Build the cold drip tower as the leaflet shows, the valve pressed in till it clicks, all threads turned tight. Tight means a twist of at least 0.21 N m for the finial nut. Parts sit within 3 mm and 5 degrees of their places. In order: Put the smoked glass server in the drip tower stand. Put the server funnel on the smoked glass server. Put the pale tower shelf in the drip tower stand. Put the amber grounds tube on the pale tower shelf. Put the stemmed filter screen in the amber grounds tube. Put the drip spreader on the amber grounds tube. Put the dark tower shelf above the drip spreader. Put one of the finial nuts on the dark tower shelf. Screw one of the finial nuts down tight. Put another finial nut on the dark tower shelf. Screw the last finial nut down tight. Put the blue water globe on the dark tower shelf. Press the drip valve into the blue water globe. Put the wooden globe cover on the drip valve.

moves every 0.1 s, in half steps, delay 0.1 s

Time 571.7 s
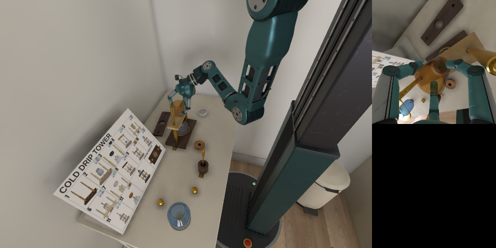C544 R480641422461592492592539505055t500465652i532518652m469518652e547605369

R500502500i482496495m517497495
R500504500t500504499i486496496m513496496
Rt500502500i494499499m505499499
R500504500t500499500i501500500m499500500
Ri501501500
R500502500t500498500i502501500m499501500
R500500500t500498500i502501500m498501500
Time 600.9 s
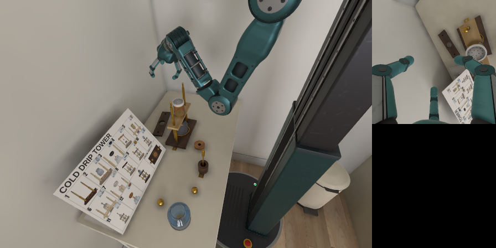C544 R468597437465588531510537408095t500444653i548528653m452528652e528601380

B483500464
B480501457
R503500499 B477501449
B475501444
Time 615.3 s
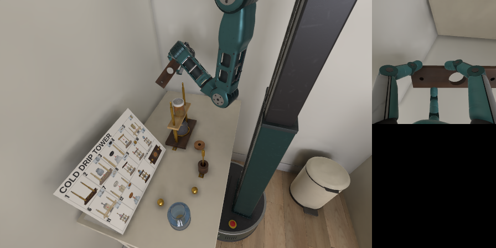C544 R482609482462562569415505448065t500463651i530517650m456526652e531605394

R527466501511506506500
R514480497
R505492498
hold
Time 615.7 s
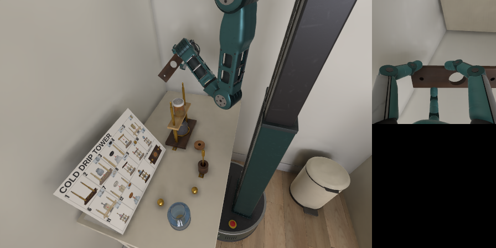C544 R486604482462557573413505451065t500463651i530517650m456526652e533605392

hold
hold
R500500500 B498500496
B495500488
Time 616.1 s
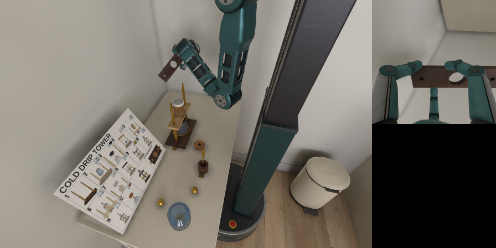C544 R486604482463558573413505451065t500463651i530517650m456526652e533605392

R502500501499500502500 B491500479
B488500470
R504498500 B484501462
B480501454
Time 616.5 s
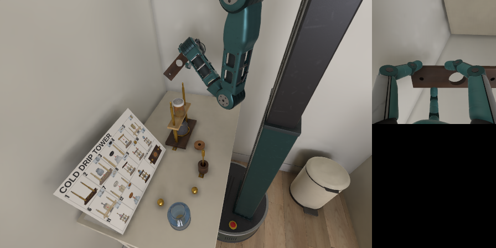C544 R498604486468558575409504458065t500463651i530517650m456526652e538605392

B477501448
B475501442
R503498499 B472502436
B470502430
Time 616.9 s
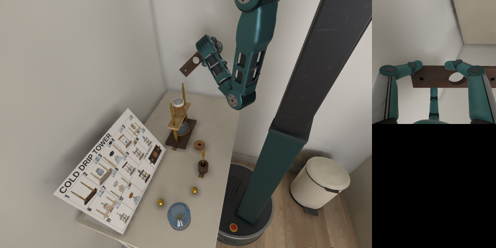C544 R526604488481558580403504474065t500463651i530517650m456526652e549605389

B468502426
B466502422
R501500498 B464503418
B464503416
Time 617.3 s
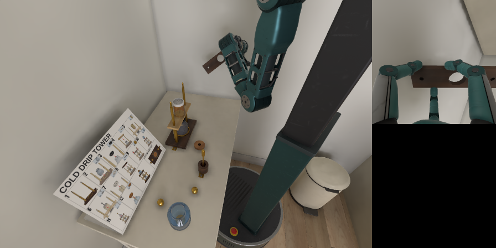C544 R562604485500558582400504497065t500463651i530517650m456526652e562605382

R501500498500502500500 B464503416
B463503416
B463503415
B464503417
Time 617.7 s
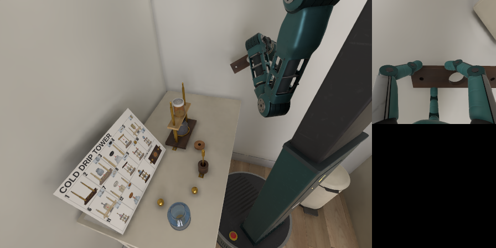C544 R600604471521558579403504522065t500463651i530517650m456526652e575605372

B466503420
B467503424
B468503428
B470502433
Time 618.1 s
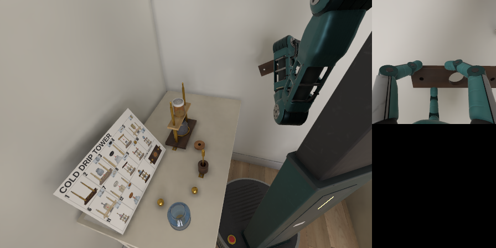C544 R631604451538558572410504544065t500463651i530517650m456526652e584605361

R498498499 B473502439
B476502444
B479502451
B482501459
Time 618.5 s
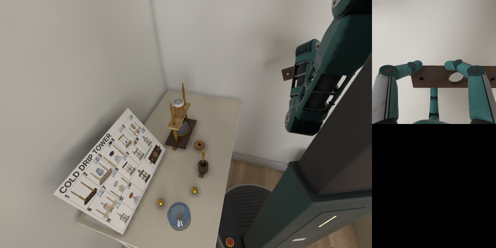C544 R650604431550558565419504559065t500463651i530517650m456526652e588605351

R497500503 B485501466
B488501473
B492501481
B496501490
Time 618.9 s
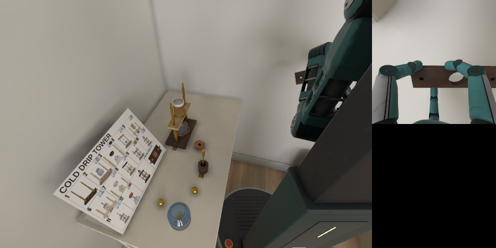C544 R658604421555558561424504565065t500463651i530517650m456526652e590605345

R499500504500498500500 B499501498
B501501506
B501501513
B500501520
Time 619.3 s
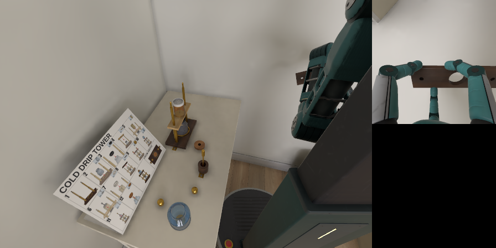C544 R656604422554558562423504563065t500463651i530517650m456526652e590605345

B499501528
B499501536
R498500499 B500501542
B500501548
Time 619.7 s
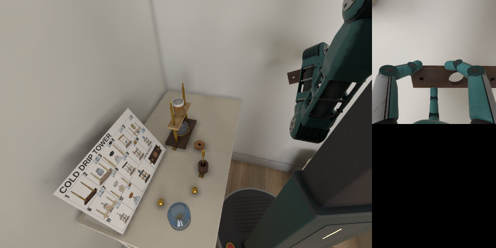C544 R647604428547557567417504555065t500463651i530517650m456526652e588605345

B499501553
B499501559
B499501565
R499498497 B499501570
